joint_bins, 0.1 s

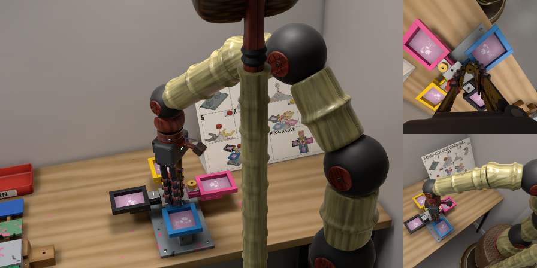R joints -41 -2 29 101 0 52 -17, 399 319 107, 0 0 -100, -85 53 0, 23. Torso joints 121. Camera -799 341 1059, 84 -7 -54, -11 -99 -5

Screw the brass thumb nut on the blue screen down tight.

128 128 128 128 128 128 148 33 128
